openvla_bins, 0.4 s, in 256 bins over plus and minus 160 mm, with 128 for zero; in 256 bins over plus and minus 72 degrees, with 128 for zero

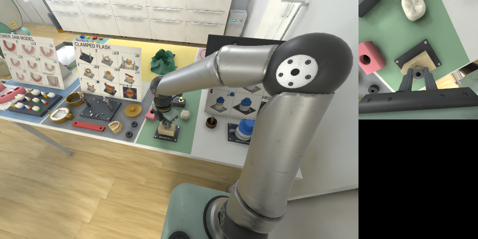R -62 22 645, 0 60 80, 75 52 -40, 24. Camera 605, 0 -60 -80

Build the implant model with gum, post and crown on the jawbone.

128 128 129 128 167 179 30
